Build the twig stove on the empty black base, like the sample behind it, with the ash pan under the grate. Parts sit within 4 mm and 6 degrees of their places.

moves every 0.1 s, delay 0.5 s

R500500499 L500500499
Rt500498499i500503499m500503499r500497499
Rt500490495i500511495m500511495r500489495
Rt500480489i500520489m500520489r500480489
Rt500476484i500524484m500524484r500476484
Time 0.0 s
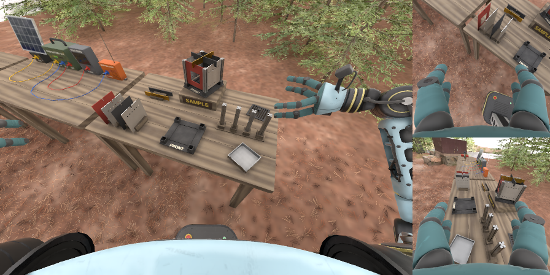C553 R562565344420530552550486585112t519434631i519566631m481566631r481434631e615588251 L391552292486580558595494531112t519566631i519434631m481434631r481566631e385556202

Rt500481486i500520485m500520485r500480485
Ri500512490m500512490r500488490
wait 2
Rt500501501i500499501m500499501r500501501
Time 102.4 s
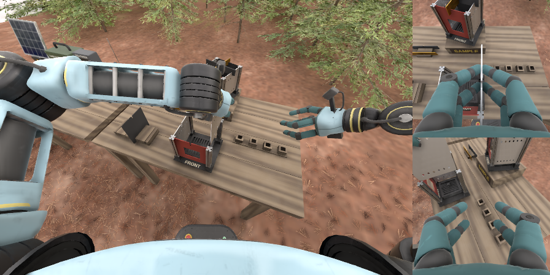C553 R571584333446564555571500570046t519469631i519531631m481531631r481470631e627542231 L511572341524571566594501466000t518506630i519495630m481495630r481506630e421534304

L498498498
L497498498
hold
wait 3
L498501499
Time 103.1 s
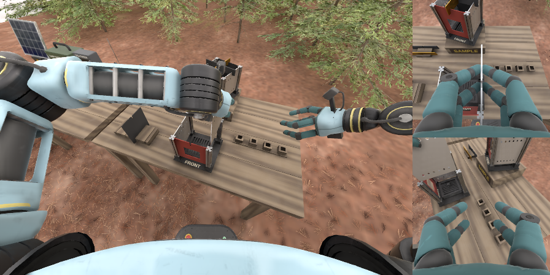C553 R571584333446564555571500570046t519469631i519531631m481531631r481470631e627542231 L511572340524571566594501466000t518506630i519495630m481495630r481507630e421534304

L497503499
L497506499
L498507498
L498509498
L499510499e501503501
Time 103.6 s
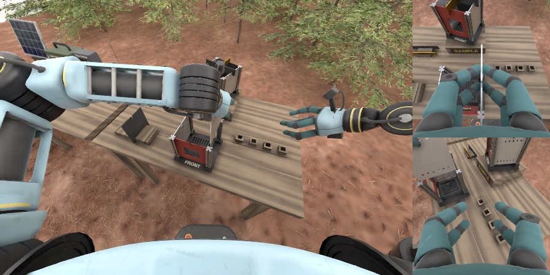C553 R571584333446564555571500570046t519469631i519531631m481531631r481470631e627542231 L510572340524571566594501466000t518506630i519495630m481495630r481507630e420534304

L499516499e501503501
L499523499e501508502
L498535498e502515503
L498544498
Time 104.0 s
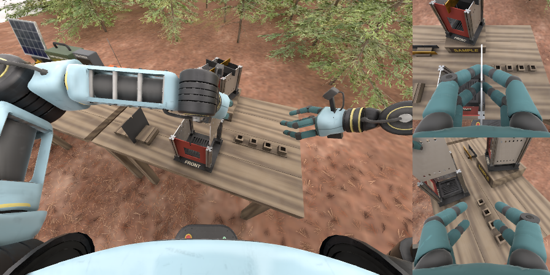C553 R571584333446564555571500570046t519469631i519531631m481531631r481470631e627542231 L510574340524571566594501466000t518506630i519495630m481495630r481506630e420535304

L498551498
L499552498
L499551498
L499546498
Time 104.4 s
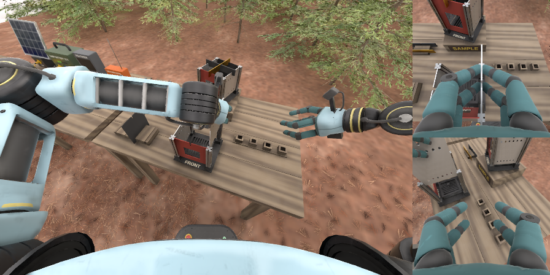C553 R571584333446564555571500570046t519469631i519531631m481531631r481470631e627542232 L510582341524571567594501466000t518506630i519495630m481495630r481507630e420537305

L498535498
L498523498t500477486m500537469
L499512498
L499505498
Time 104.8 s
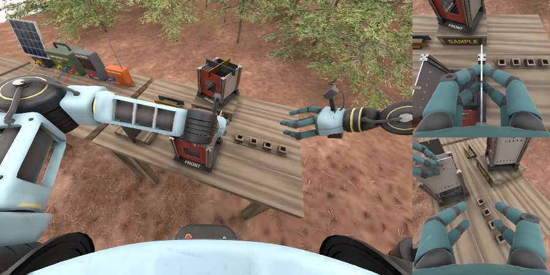C553 R571584333446564555571500570046t519469631i519531631m481531631r481470631e627542231 L510596341524571566594501466000t518506629i519495630m481495630r481507630e421543306

hold
L499500498499500500500
hold
hold
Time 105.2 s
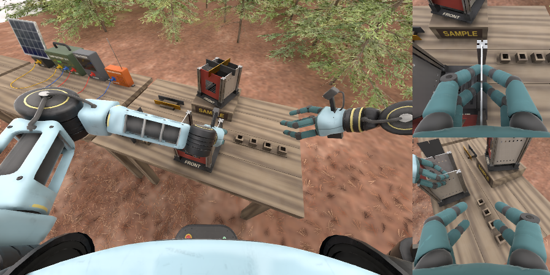C553 R571584333446564555571500570046t519469631i519531631m481531631r481470631e627542231 L510608341524571566594501466000t518506630i519495630m481495630r481507630e422550307

hold
Lt500488494i500519489m500522487r500480489
L499497500t500501500i500501500m500499500r500499500
L499490500t500502500i500498500m500498500r500502500
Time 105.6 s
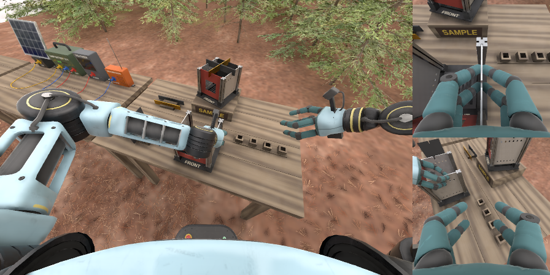C553 R571584333446564555571500570046t519469631i519531631m481531631r481470631e627542232 L510609340524571566594500466000t518506630i519495630m481495630r481506630e422551307

L499481500t500504500i500496500m500496500r500504500
L499468499t500510500i500489499m500488499r500510499
L497460499t500514501i500485500m500485500r500514500
L488458502t500510501i500488500m500488500r500511500e486475494
L477460506i500493501e477478490
L460468511m500498500e459482482
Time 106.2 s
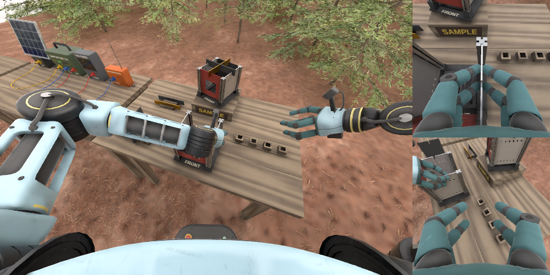C553 R571584333446564555571500570046t519469631i519531631m481531631r481470631e627542232 L510607341524571566594500466001t518509630i519492631m481492631r481509631e422550307

L445476515
L435485518
L431490519501499500500
L430494519
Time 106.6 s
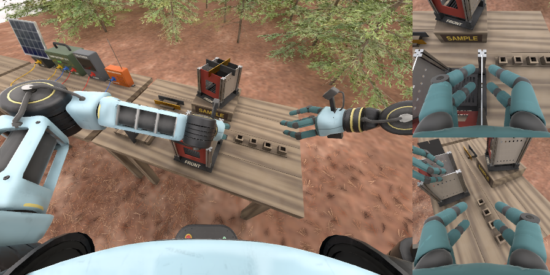C553 R571584333446564555571500570046t519469631i519531631m481531631r481470631e627542232 L508595341524571566594500466026t518521631i519479630m481479631r481521631e418543305

L430497519
L429499520
L429501520
L429502519
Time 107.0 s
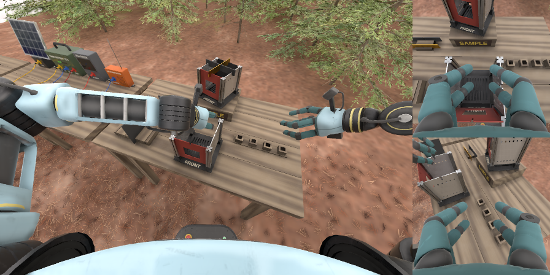C553 R571584333446564555571500570046t519469631i519531631m481531631r481470631e627542232 L492588346524571566594500465028t518522631i519478631m481478631r481522631e401541296

L429503519e474506458
L429504519e479505461
L429506520e483505465
L430508520e486506469
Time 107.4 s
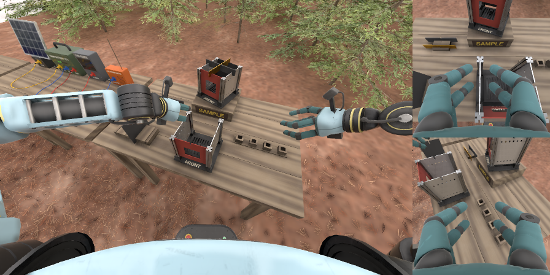C553 R571584333446564555571500570046t519469631i519531631m481531631r481470631e627542232 L470587353524571566594500466028t518522631i519478631m481478631r481522631e386544281

L430510520
L431515519501500500500
L435520518
L447526514
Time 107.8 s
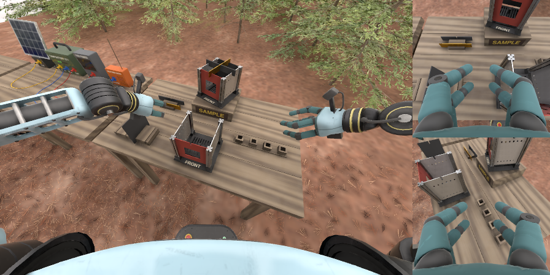C553 R571584333446564555571500570046t519469631i519531631m481531631r481470631e627542232 L447589359524571566594500466028t518522631i519478631m481478631r481522631e378546268

L461529510501499500500
L478527505
L490521502
hold
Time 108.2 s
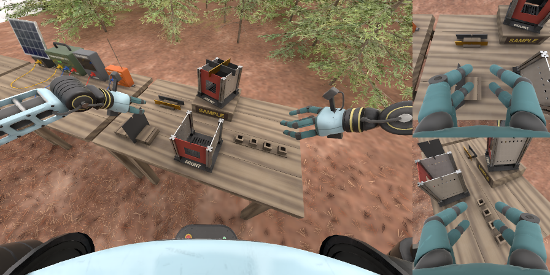C553 R571584333446564555571500570046t519469631i519531631m481531631r481470631e627542232 L425592366524571566594500466028t518522631i519478631m481478631r481522631e376548261

L499505499
hold
hold
hold
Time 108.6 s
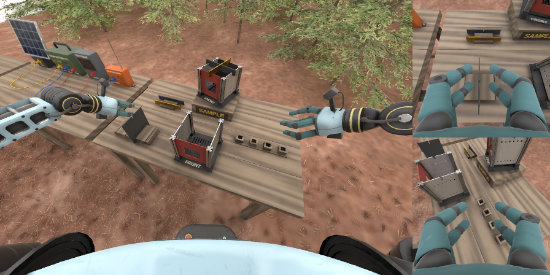C553 R571584333446564555571500570046t519469631i519531631m481531631r481470631e627542232 L413601369524570567594500466028t518522631i519478631m481478631r481522631e376550261

hold
hold
L502499499
hold
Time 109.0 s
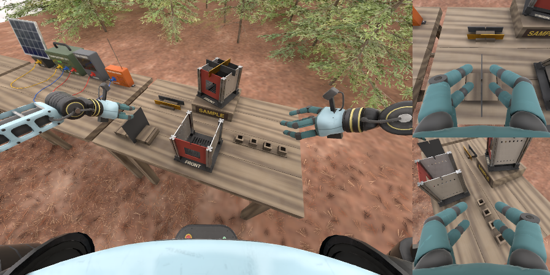C553 R571584333446564555571500570046t519469631i519531631m481531631r481470631e627542232 L412604369524570567594500466028t518522631i519478631m481478631r481522631e376550261

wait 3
L501506499t500496500i500505500m500504500r500496500
L501514499
L501524499t500496500i500505500m500504500
L500530499t500496500i500505500m500504500r500496500
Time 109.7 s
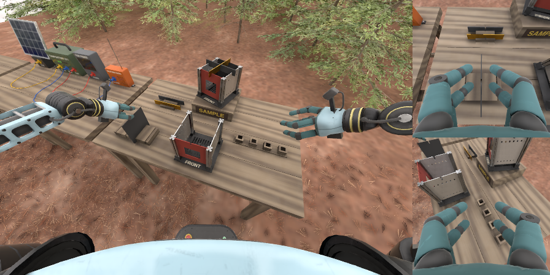C553 R571584333446564555571500570046t519469631i519531631m481531631r481470631e627542232 L413604369524570567594500466028t518522631i519478631m481478631r481522631e376550261

L500530498t500496500i500505500m500504500
L501526498t500496500i500505500m500504500r500496500
L501516498t500496500i500505500m500504500r500496500
Lt500496500i500505500m500504500
L500503499t500496500i500505500m500504500r500496500
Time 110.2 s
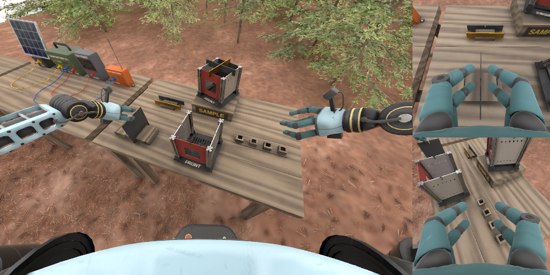C553 R571584333446564555571500570046t519469631i519531631m481531631r481470631e627542232 L413608370524570567594500466019t518518631i519482631m481482631r481519631e376551262

Lt500496500i500505500m500504500
L500500499t500496500i500505500m500504500r500496501
Lt500495500i500505500m500504500r500496501
Lt500501500i500500499m500504500r500496500
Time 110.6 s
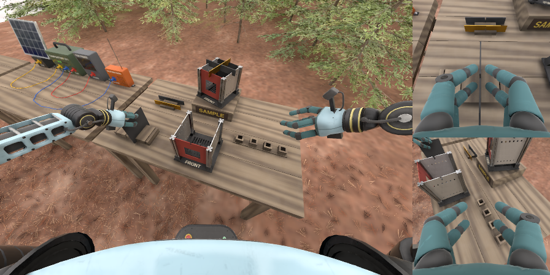C553 R571584333446564555571500570046t519469631i519531631m481531631r481470631e627542232 L413616369524570567594500466008t518513631i519488631m481486631r481515631e377553264

Li500500499m500504500r500495500
Lt500494497i500510496m500507497r500493497
Lt500483492i500525487m500521488r500478488
Lt500474485i500536474m500533475r500466475
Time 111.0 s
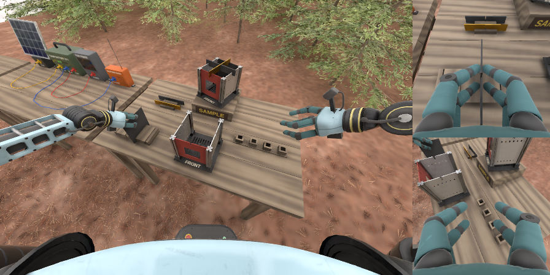C553 R571584333446564555571500570046t519469631i519531631m481531631r481470631e627542232 L413617369524570567594500466000t518509631i519492632m481491631r481511631e377553264

Lt500473483i500538470m500536471r500463471
L500496499m500535472r500464472
L500489499r500465472
L500480499
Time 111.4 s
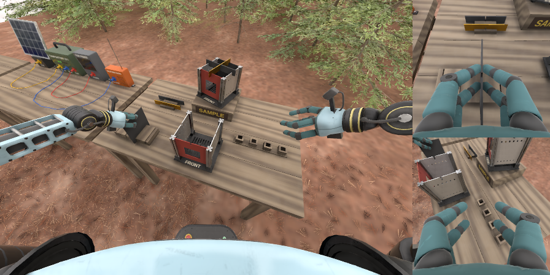C553 R571584333446564555571500570046t519469631i519531631m481531631r481470631e627542232 L413617369524570567594500466000t518507631i519495631m481494630r481507631e377553264

L500471499
L500467498
L501469498
L501476499
hold
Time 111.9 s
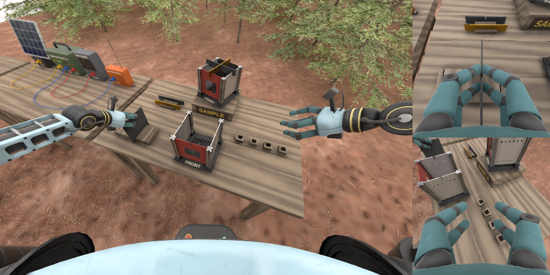C553 R571584333446564555571500570046t519469631i519531631m481531631r481470631e627542231 L413615369524570567594500466000t518507630i519495631m481494630r481506630e377553263

hold
hold
hold
L500498498
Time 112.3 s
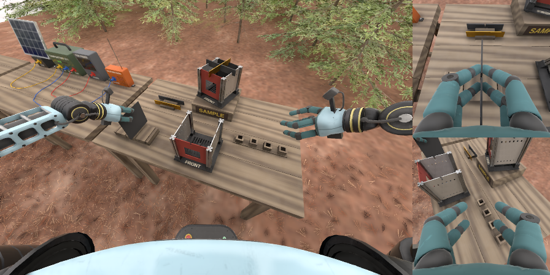C553 R571584333446564555571500570046t519469631i519531631m481531631r481470631e627542232 L413606369524570567594500466000t518507630i519495631m481494630r481506630e376551261

B502506494
B506515483
B510526469
Li500538469m500535473r500465473 B514536458
B518546449
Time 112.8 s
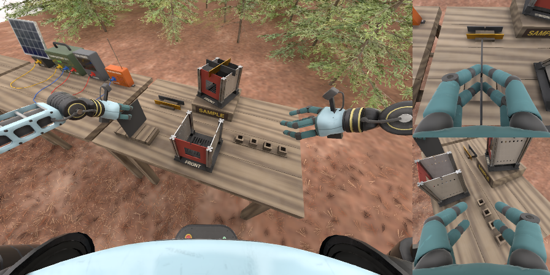C553 R571584333446564555571500570046t519469631i519531631m481531631r481470631e627542231 L413604369524570567594500466000t518507630i519495631m481494630r481506630e376551261

B521553441
B524557434
B526560429
B526562428
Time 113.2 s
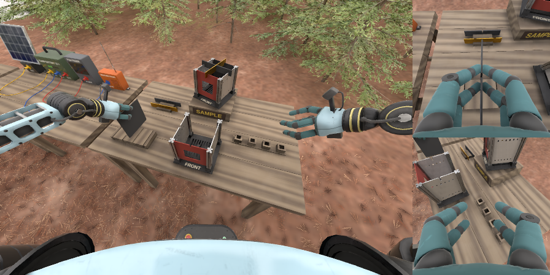C553 R571584334446564555571500570046t519469631i519531631m481531631r481470631e626542232 L413604370524570567594500466000t518507630i519495631m481494630r481506630e375551262

B526561429
B525559432
B523555436
B520549443
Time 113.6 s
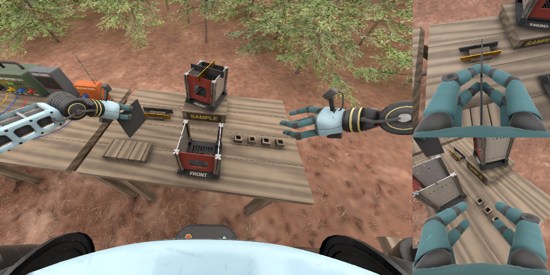C553 R571584334446564555571500570046t519469631i519531631m481531631r481470631e631542235 L413604370524570567594500466000t518507630i519495631m481494630r481506630e378551257

B516540453
B512531464
B508521475
B504511487
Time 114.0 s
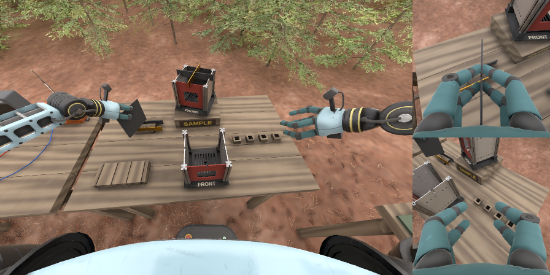C553 R571584333447565555571500570046t519469631i519531631m481531631r481470631e628542232 L414604369524570567594500466000t518507630i519495631m481494630r481506630e377551261

hold
hold
hold
hold
